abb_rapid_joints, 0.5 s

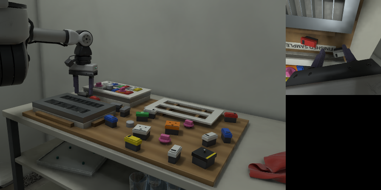R joints -83 97 94 95 83 86 141, 675 319 58, 0 0 -100, -47 88 0, 56. Torso joints 633. Base. Camera 70 -532 339, 73 62 -27, 66 -75 5
MoveAbsJ [-83.4,97.0,93.8,94.6,83.3,85.7,141.2], vmax, fine, tool0;
g_MoveTo 55.6;
Set_torso [632.7];
Set_base [0.0,0.0,0.0];

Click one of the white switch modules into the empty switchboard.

MoveAbsJ [-83.5,98.2,92.4,94.4,81.9,87.1,141.4], vmax, fine, tool0;
Set_base [-0.1,0.2,0.0];
